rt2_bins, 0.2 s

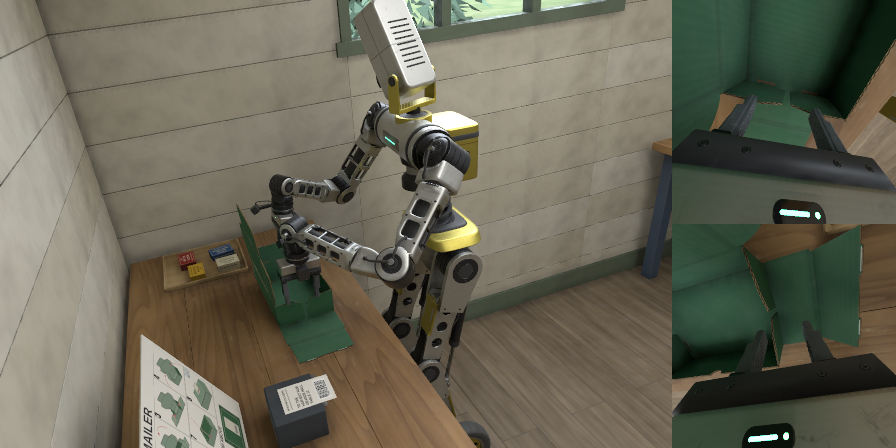R 446 -140 100, 14 8 -99, 10 -99 -6, 50. L 445 135 88, 4 -1 -100, -99 -10 -4, 74. Base. Camera 585 1304 892, -19 -87 -45, -96 27 -10

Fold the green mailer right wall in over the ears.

0 136 100 133 141 130 128 140 128 128 128 128 128 128 78 128 128 128
